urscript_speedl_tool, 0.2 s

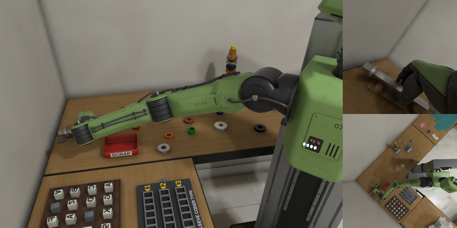R -372 675 900, -11 86 49, -20 -50 84, 26, tips 15 27 125, 23 68 125, 6 69 125, -10 40 66. Base. Camera 704, -1 56 83, 100 2 0

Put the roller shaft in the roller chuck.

speedl(in_tool([0.000, 0.000, 0.000, 0.00, 0.00, 0.00]), a=5)
rq_move(208)
set_thumb([0.001, 0.012, 0.000])
set_index([0.000, -0.015, 0.000])
set_middle([0.000, -0.019, 0.000])
set_ring([0.000, 0.000, 0.000])
set_base([0.000, 0.000, 0.00])
